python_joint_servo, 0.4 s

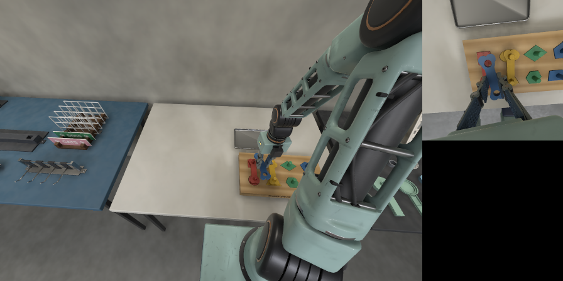R joints 20 25 13 132 -13 23 -7, 377 -53 119, 0 0 -100, 17 -98 0, 23. Torso joints 361. Base. Camera -5 140 750, 61 4 -79, 7 -100 0
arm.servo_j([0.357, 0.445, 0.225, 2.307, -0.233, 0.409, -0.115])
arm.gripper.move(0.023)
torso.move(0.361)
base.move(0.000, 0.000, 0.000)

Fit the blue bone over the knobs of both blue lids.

arm.servo_j([0.625, 0.474, 0.241, 2.207, -0.234, 0.483, -0.301])
arm.gripper.move(0.018)
